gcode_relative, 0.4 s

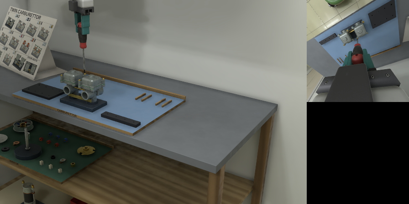R 655 1 303, 0 0 -100, 29 96 0, 31. Base. Camera -581 -1080 705, 78 48 -39, 53 -85 2

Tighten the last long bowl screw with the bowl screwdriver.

G91 G1 X-0.7 Y-1.0 Z0.0 A0.0 B0.0 C48.8 S21.6
